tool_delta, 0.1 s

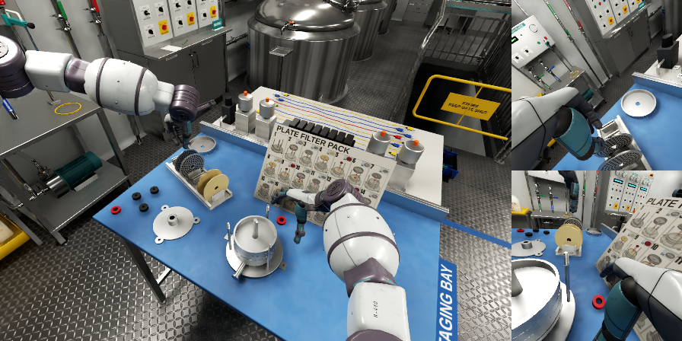R 120 729 533, -34 93 -14, -36 1 93, 119, tips 21 -28 143, 30 144 145, 6 144 146. L -270 606 804, 0 100 0, 69 0 -72, 17, tips 21 -39 153, 30 -77 155, 6 -76 154. Base. Camera 773, 2 68 73, 100 -2 0

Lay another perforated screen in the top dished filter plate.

R500500500t499500500i500501500 L500500513500500501499t500500500i500500500m500500500 B500500500
